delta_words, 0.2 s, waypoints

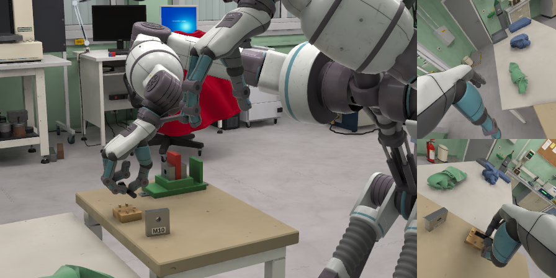R -189 470 1404, 0 100 -1, -87 -1 -49, 0, tips 24 44 133, 27 70 135, 9 54 83. L 16 204 1059, 0 100 0, 67 0 74, 119, tips 22 14 152, 30 -130 154, 6 -130 154. Camera 524, 0 24 97, 100 0 0

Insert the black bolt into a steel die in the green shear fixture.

R right 1 up 6 away 6 tipaway 0t501504499i501495498m500500497 L left 1
